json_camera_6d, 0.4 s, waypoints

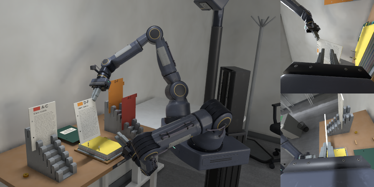R -248 28 1469, -30 83 -46, -81 3 58, 3. L -114 222 1438, -70 -63 33, -44 75 50, 18. Base. Camera 746, 4 -96 -27
{"right": {"position": [-0.248, 0.028, 1.469], "rotation": [-0.494, -0.554, -0.670, -0.815, 0.027, 0.579], "gripper": 0.003}, "left": {"position": [-0.114, 0.222, 1.438], "rotation": [0.564, -0.203, 0.801, -0.437, 0.749, 0.498], "gripper": 0.018}, "base": [0.000, 0.000, 0.000]}

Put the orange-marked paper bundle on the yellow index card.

{"right": {"position": [-0.240, 0.005, 1.482], "rotation": [-0.659, -0.519, -0.545, -0.739, 0.310, 0.598], "gripper": 0.000}, "left": {"position": [-0.136, 0.197, 1.397], "rotation": [0.565, -0.201, 0.800, -0.595, 0.572, 0.564], "gripper": 0.018}, "base": [0.000, 0.000, 0.000]}
